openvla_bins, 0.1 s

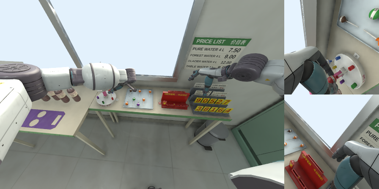R 360 -56 614, -3 60 80, -30 -77 57, 119, tips 21 -14 152, 30 130 154, 6 130 154. L -252 -32 762, -80 56 23, 7 46 -88, 10, tips 22 -36 153, 24 -78 154, 9 -56 78. Base. Camera 679, 0 -68 -74

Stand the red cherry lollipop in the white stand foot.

128 128 128 128 128 128 255 128 128 128 128 128 128 128 128 128 128 129 129 127 128 128 0 128 128 128 128 128 128 128 128 128 128 128 128
